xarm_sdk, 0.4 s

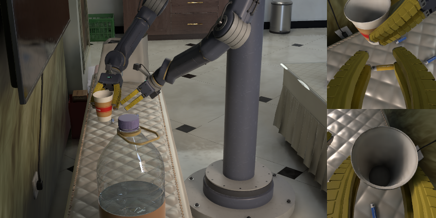R 607 -113 108, 49 64 -59, 79 -61 0, 71. L 526 -52 128, 55 -54 -64, -70 -71 -1, 41. Camera 1168 1697 821, -39 -85 -36, -91 42 -1
right.set_servo_cartesian([607.1, -113.2, 108.2, 179.8, -54.1, 52.7])
right.set_gripper_position(546)
left.set_servo_cartesian([525.6, -51.8, 128.4, -179.4, -50.3, -45.1])
left.set_gripper_position(317)

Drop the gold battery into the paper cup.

right.set_servo_cartesian([607.4, -113.2, 108.4, 179.8, -54.1, 52.7])
right.set_gripper_position(528)
left.set_servo_cartesian([567.9, -66.3, 183.3, -179.8, -49.8, -62.3])
left.set_gripper_position(249)
